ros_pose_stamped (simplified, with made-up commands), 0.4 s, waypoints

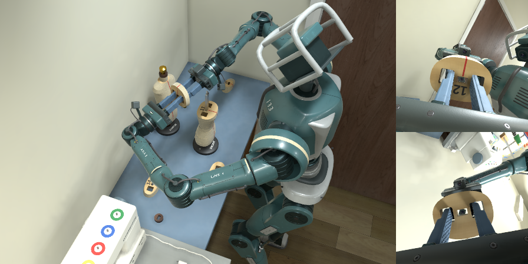R 436 22 431, 48 82 -31, -79 55 25, 38. L 452 46 429, -48 -82 30, -79 55 25, 29. Base. Camera 14 1032 1567, 21 -59 -78, -94 -34 0
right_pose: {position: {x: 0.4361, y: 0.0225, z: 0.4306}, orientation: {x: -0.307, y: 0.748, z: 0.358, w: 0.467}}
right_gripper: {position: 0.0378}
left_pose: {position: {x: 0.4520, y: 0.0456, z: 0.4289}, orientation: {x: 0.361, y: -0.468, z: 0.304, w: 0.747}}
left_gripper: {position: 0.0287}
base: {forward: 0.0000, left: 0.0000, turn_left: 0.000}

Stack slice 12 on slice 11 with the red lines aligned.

right_pose: {position: {x: 0.4322, y: 0.0157, z: 0.4327}, orientation: {x: -0.307, y: 0.748, z: 0.358, w: 0.467}}
right_gripper: {position: 0.0377}
left_pose: {position: {x: 0.4521, y: 0.0456, z: 0.4291}, orientation: {x: 0.361, y: -0.467, z: 0.304, w: 0.748}}
left_gripper: {position: 0.0000}
base: {forward: 0.0000, left: 0.0001, turn_left: 0.000}
